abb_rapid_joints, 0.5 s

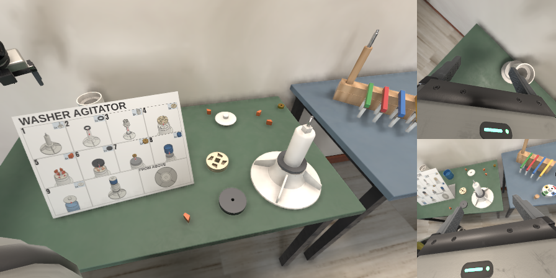R joints 49 62 2 116 -85 96 1, 421 -292 490, 59 49 -65, 64 -77 0, 110. L joints 108 81 -120 51 -99 58 40, 389 777 255, 21 46 -86, 91 -42 0, 108. Torso joints 407. Base. Head 23 45. Camera 116 32 583, 65 28 -71, 40 -92 0
T_ROB_R: MoveAbsJ [49.0,62.2,1.9,116.3,-85.1,96.2,1.5], vmax, fine, tool0;
T_ROB_R: g_MoveTo 110.0;
T_ROB_L: MoveAbsJ [107.8,81.3,-119.6,50.8,-99.4,58.0,40.0], vmax, fine, tool0;
T_ROB_L: g_MoveTo 107.6;
Set_torso [407.1];
Set_base [0.0,0.0,0.0];
Set_head [23.3,45.0];

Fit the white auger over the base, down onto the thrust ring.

T_ROB_R: MoveAbsJ [49.0,62.2,1.9,116.3,-85.2,96.2,1.5], vmax, fine, tool0;
T_ROB_L: MoveAbsJ [107.7,81.2,-119.7,50.7,-99.3,57.9,40.0], vmax, fine, tool0;
Set_base [39.8,0.0,0.0];
